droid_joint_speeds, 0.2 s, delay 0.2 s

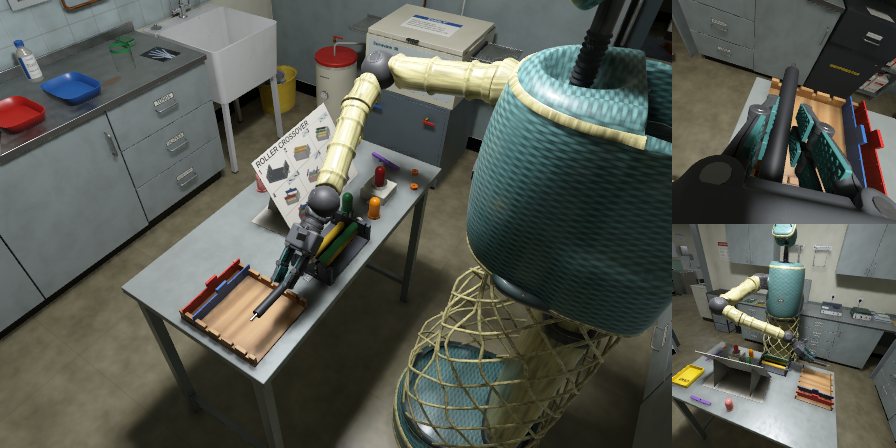R joints 82 16 68 109 35 22 46, 580 301 150, 13 80 -59, 99 -16 0, 24. Torso joints 845. Base. Camera 134 951 1105, 30 -65 -70, -91 -42 0

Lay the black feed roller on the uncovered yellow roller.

[0.20, 0.42, -0.13, 0.29, 0.17, -0.16, -0.21, 1.00, -0.004, 0.000, 0.000, 0.00]
